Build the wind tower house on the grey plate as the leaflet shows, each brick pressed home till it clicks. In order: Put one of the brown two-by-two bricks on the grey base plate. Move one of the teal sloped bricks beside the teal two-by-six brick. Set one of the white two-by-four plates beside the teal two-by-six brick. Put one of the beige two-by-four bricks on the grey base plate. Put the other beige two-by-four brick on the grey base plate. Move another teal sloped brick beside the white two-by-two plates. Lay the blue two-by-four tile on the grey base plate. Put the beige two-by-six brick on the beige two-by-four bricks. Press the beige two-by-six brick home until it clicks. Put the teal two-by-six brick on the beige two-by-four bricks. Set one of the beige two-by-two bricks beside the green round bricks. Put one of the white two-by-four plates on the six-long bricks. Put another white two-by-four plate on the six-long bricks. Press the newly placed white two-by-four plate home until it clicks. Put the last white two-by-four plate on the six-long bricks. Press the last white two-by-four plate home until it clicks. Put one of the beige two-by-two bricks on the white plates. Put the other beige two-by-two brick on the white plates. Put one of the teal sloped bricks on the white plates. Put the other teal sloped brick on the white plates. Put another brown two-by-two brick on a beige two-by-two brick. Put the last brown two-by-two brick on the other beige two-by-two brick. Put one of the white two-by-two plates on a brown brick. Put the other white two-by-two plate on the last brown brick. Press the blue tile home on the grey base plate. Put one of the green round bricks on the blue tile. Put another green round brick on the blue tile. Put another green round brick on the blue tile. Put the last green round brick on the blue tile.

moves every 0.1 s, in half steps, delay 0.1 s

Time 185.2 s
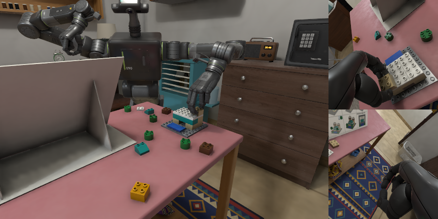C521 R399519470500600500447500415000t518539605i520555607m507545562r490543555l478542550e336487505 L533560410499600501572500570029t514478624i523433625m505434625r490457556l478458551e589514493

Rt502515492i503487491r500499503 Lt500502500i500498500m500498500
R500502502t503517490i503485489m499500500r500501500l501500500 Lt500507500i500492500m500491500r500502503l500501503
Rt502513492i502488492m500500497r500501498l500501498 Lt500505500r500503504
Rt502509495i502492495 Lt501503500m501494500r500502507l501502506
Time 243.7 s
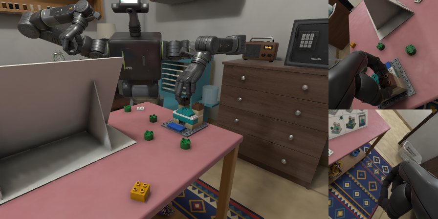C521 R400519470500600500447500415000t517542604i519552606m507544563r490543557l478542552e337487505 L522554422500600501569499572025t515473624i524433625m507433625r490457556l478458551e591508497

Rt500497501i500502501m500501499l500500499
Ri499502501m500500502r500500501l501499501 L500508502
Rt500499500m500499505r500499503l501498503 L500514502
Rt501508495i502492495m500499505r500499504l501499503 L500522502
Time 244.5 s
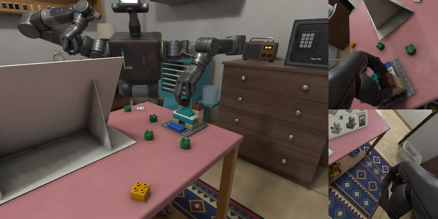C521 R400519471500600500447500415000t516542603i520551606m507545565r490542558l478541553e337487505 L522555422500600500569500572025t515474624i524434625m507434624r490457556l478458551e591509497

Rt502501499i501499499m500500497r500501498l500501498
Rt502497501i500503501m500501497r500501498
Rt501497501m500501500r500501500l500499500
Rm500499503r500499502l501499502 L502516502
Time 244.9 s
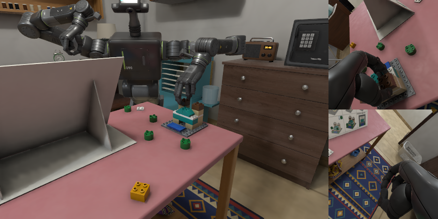C521 R400519471500600500447500415000t517540604i520553607m507545562r490543555l478542550e337487505 L522556422500600500569500572025t515474624i524434625m507434624r490457556l478458551e591509497

Rt501505498i501496498m500499505r500498504l501498503 L500504502t503467488i498515496m498515495
Rt502513493i502488493 L500500502t501485496i499507498m499507498
Rt503518489i503484489m500500501r500500501l500500501 Lt500501500i500501500m501500500
Rt502513492i502488492m500500497r500501497l500501498 Lt500501500i500499500m501499500
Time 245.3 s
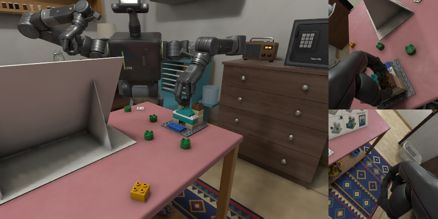C521 R400519470500600500447500415000t517542604i519552606m507544566r490541559l479540553e337487505 L522555422500600501569499572026t515475624i524434625m507433625r490457556l478458551e591509496

Rt502508495i503492495r500501497 Lt500501500i500498500m500498500
Rt501503498i502496498m500500497 Lt500501500i500498500
Rt501498500i501501500m500501497r500501498l500501498 Lt500503500i500496500m500497500
Rt500497501i500502501m500501499l500501499 L500502502t500507500i500492500m500492500r500502504l501502502
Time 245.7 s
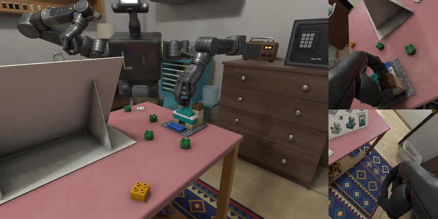C521 R400519470500600500447500415000t517542604i520552606m507544563r490542556l478541551e337487505 L522555422500600501569499572031t515477624i524431625m507431625r490457556l478458551e591509497

Ri499502501m500500502r500500501l501500501 Lt500505500r500501504l500501503
Rt500499500i499500500m500499504r500499503l501499503 Li499497500m499496500r500502507l501502506
Rt501509495i502492495m500499505r500499504l501498503 Lr500500504l500501504
Rt502516490i503486490m500500502r500499502l500499502 L500492502r500500504
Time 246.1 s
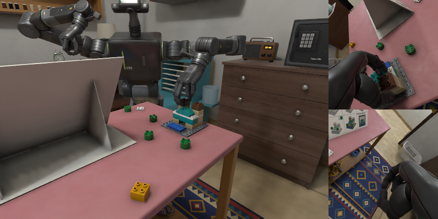C521 R400519470500600500447500415000t517539604i520554607m507544565r490542558l479541552e337487505 L522555422500600501569499572043t515483624i524424625m507424625r490459562l479460556e591509497

Rt503516490i502486490m500501499r500500499l500500499 L500476502r500500502l500500502e500484502
Rt502511494i499491495m500500497r499501497l500501498 L500466502t500499500i500499500r500500502l501501502
Rt502506497i501495497m500500497 L498462502l500500502
Rt502501499i501499499m500500497r500501498l500501498 L498474502r500501501l500500502
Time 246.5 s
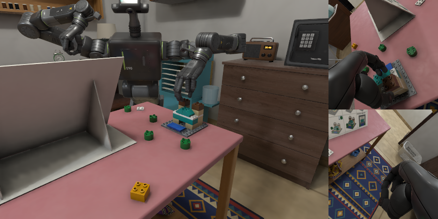C521 R400519470500600500447500415000t516542604i519552606m507544564r490543557l478541552e337487505 L522550422500600501569499572043t515483624i523425625m506424625r490459565l479461558e591507497

Rt501497501i500503501m500501497r500501498l500501498 Lr500501501l500500501
Rm500500501r500501500l501500500
Rm500500503r500499502l501499502
Rt501504498i500495498m500499505r500498504l501499504
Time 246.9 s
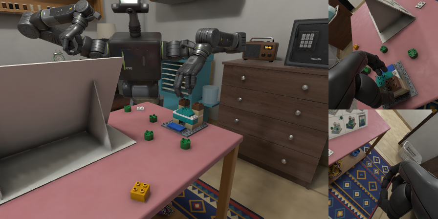C521 R400519470500600500447500415000t517540605i520554607m507545562r490543556l478542551e337487505 L522548422500600501569499572043t515482624i524424625m506424625r490460566l478461560e591506497

Rt502512493i502488493
Rt503517489i503484489m500500501r500500501l500500501 Lt500505501i499494501m499507497
Ri504486490m500501498r500501498l500501498 Lt500515502i497484502m499521485
Ri504487490 Lt500524500i495476500m499531465
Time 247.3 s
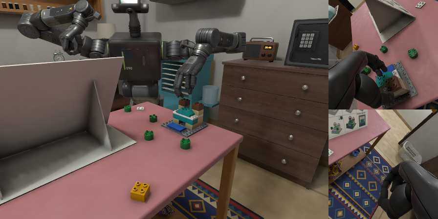C521 R400519470500600500447500415000t517542604i519552606m507544566r490542559l478541554e337487505 L522548422500600501569499572045t515485625i523420626m506429623r490460566l478461560e591506497

Rm500500498r500501498 Lt500524498i494478497m500524458
Rt503514489m500500498l500500499 Li494487497m501510468
Ri504488490r500501499 Lm501502487
Rt503513489 Lm501500495
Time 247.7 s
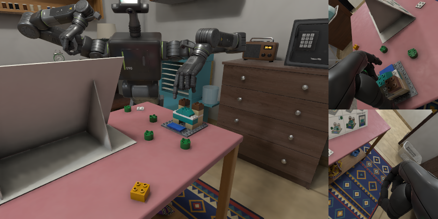C521 R400519470500600500447500415000t517542604i519552606m507545563r490543557l478542551e337487505 L522548422500600501569499572070t515511623i516395624m506457578r490460566l478461560e591506497

Lm500500497
Rt503512490i504489491r499500499
Rt502508494i502493495m500501498r499501498l500501498
Rt501503497i502498498m500501497
Rt500499500i501502501r500501498l500501498
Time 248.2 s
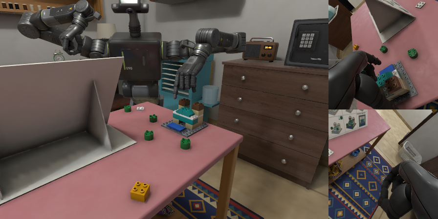C521 R400519470500600500447500415000t517541603i519552605m507545562r490543555l478542551e337487505 L522548422500600501569499572071t515512623i515395624m506457574r490460566l478461560e591506497

Rt500495502i501505503m499500500r500500499l500501500 L496498502
Rm500499503r500499502l501499502 L484486510500494500500
Rt501502499i500498499m500498506r500498504l501498504 L467482525500484500500t500493501i500508501
Rt502512494i501489493r500498504 L437504546498468500500t500487501i500513501
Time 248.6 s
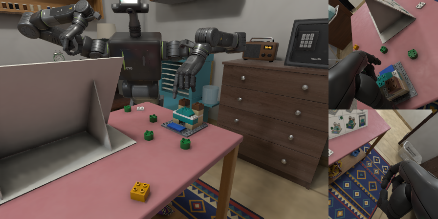C521 R400519470500600500447500415000t517538604i521556608m506546561r490544554l477543550e337487505 L521547423500600501568499573071t515512623i515395624m506457574r490460566l478461560e590506497

Rt503519489i503483488m500500502 L413532562498456498500t500486500i500516497
Rt502515491i503487491m500501499r500501499l501500500 L400548570500450500500t500488495i500514490e465470449
Rt502510494i503491494m500500497r500501497l500501498 L398550571500448500500t500489488i501513483e444462423
Rt501506497i502494497m500500497 L396552571498446500500t501488484i501511487e415460396
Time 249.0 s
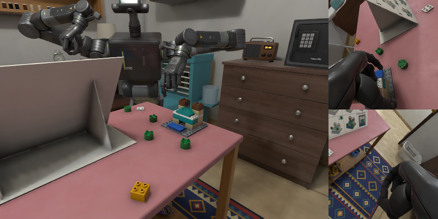C521 R400519470500600500447500415000t518542603i519552605m507544565r490542558l478541553e337487505 L508549432501600500550499586049t515498624i515411623m506457574r490460566l478461560e587502491

Rt500501500i501499500r500501498l500501498 L394554573498446500500t501490487i501510493
Rt499497502i500503502m500501498r500501498l500501498 L398552571500446502500t501489493i501510499
Rm500501501r500500501l501500500 L406550564500452502500t501490497i501506499
Rt500497501m500500503r500499503l501499502 L433554548500466502500t501495499i501504499
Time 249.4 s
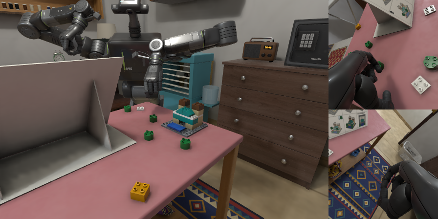C521 R399519470500600500447500415000t517541604i521553607m507545562r490543555l478542550e337487504 L485561448501600500512500599024t516482607i517428608m506457574r490460566l478461560e565496469

Rt501506496i501493496m500499505r500498504l501498504 L463552529500480502500t500499500i500502500
Rt503514491i503486491m500499503r500499502 L488534512e464508485
Rt503517489i503484489m499500500l501500500 L498514504500498500500t500498500e488500496
Rt502512493i502489493m500500497r500501497l500501498 Lt500499499i500502499e498494502
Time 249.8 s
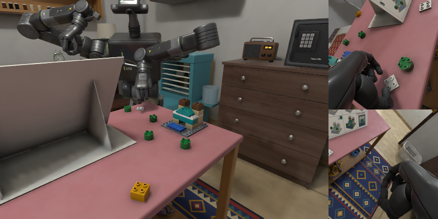C521 R399519470500600500447500415000t517541603i520552606m507544565r490542558l478541553e337487505 L475570454500600500495500600017t517477606i517432608m506457574r490460566l478461560e545499457

Rt502507496i502494496 L502504502500500500500t500495498i501506497m500500498r500500498l501500498
Rt501502499i501498499m500500497l500501498 Lt500499500i500501500m500499500r500500501l501500500
Rt500498501i499502501m500501497r500501498l500501498 L502502502t501499501i500498501r500500501
Ri497503502m500501500r500501500l501500500 L502510502m500500501l500500501
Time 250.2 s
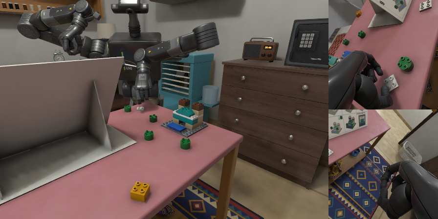C521 R399519470500600500447500415000t518542604i523551606m507544563r490542556l478542551e337487505 L475570454500600500495500600012t517473605i518436606m506457573r490460565l479461559e545499457

Rt500498501i499502501m500500503r500500502l501499502 L502526502
Rt500502499i500498499m500499505r500499504l501498504 L504534502
Rt502510494i502490493m500499504 L502532502
Rt503517489i504484488m500500501r500500501l500500501 L502522502
